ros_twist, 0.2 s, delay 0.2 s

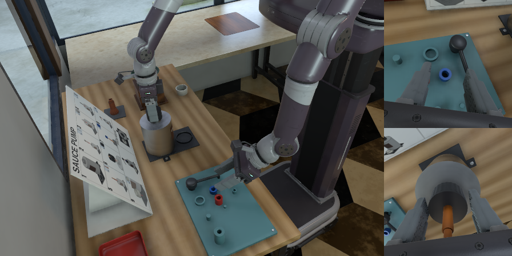R 589 -151 156, 0 0 -100, -38 -93 0, 62. L 517 148 64, 65 -39 -65, -52 -86 0, 50. Base. Camera 809 615 743, -32 -69 -65, -87 48 -8

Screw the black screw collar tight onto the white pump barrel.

right_twist: {linear: {x: 0.002, y: 0.002, z: 0.001}, angular: {x: 0.00, y: 0.01, z: 0.03}}
right_gripper: {position: 0.048}
left_twist: {linear: {x: 0.000, y: 0.000, z: 0.000}, angular: {x: 0.00, y: 0.00, z: 0.00}}
left_gripper: {position: 0.050}
cmd_vel: {linear: {x: 0.000, y: 0.000}, angular: {z: 0.00}}
